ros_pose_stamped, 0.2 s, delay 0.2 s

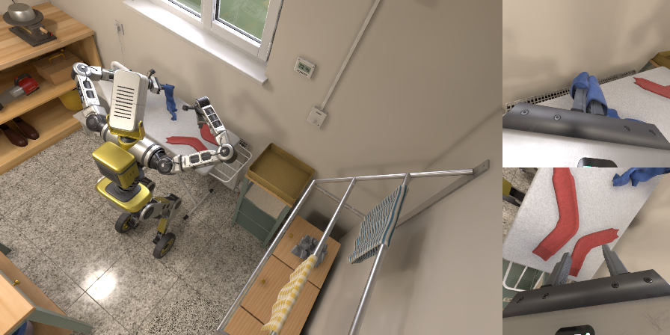R 395 -157 1074, 24 24 -94, 67 66 35, 58. L 579 215 991, 75 -53 -41, -58 -81 -2, 4. Base. Camera -514 -780 2195, 58 16 -80, 48 -86 18
right_pose: {position: {x: 0.3947, y: -0.1568, z: 1.0743}, orientation: {x: 0.380, y: 0.908, z: 0.162, w: 0.066}}
right_gripper: {position: 0.0582}
left_pose: {position: {x: 0.5791, y: 0.2148, z: 0.9906}, orientation: {x: 0.796, y: -0.262, z: 0.522, w: 0.158}}
left_gripper: {position: 0.0037}
base: {forward: 0.0000, left: 0.0000, turn_left: 0.000}

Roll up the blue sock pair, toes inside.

right_pose: {position: {x: 0.3948, y: -0.1566, z: 1.0742}, orientation: {x: 0.380, y: 0.908, z: 0.162, w: 0.066}}
left_pose: {position: {x: 0.5937, y: 0.2435, z: 0.9712}, orientation: {x: 0.808, y: -0.255, z: 0.517, w: 0.122}}
left_gripper: {position: 0.0000}
base: {forward: 0.0001, left: 0.0000, turn_left: 0.000}
